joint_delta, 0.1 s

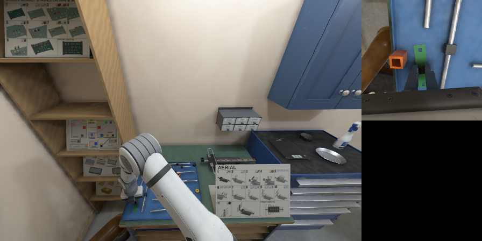R joints -51 51 102 0 26 42, 397 415 820, 0 0 -100, 15 -99 0, 13. Torso joints 564. Base. Camera 14 148 1619, 86 -2 -51, -2 -100 0

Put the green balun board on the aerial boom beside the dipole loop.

R501483507500509499487 B500500500
